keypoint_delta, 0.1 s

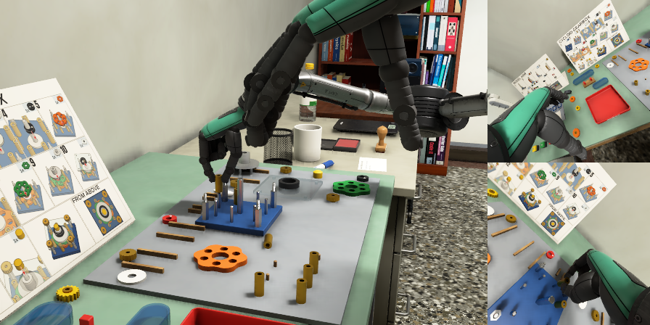R -45 321 1003, -3 100 3, -99 -3 16, 1, tips 16 35 124, 17 58 125, 7 45 62, -10 43 56, -22 42 51. L 74 101 434, 0 100 0, 98 0 -22, 96, tips 15 12 123, 21 -106 124, 4 -106 125, -13 -107 122, -28 -104 102. Base. Camera 408, 0 28 96, 100 -1 0

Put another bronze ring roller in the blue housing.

R500505499495501501504501499t502517494i502484494m500500500r500500500l501500500 L500500500 B500500500
